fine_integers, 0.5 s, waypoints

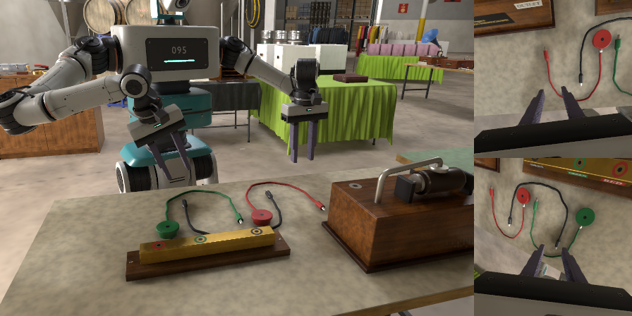R 388 -116 935, -11 36 -93, -12 -93 -34, 45. L 458 260 924, 0 4 -100, -23 -97 -4, 44. Base. Camera 1171 -403 1280, -80 48 -35, 51 86 1
38765,-11636,93519,-27719,1459,1785,4504,45758,25964,92390,-30813,3635,42,4416,0,0,0

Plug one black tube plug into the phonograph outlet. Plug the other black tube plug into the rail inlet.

36055,-9068,87499,-30192,4302,4725,4504,44080,17165,87316,-30621,4587,2928,4416,-74,0,1
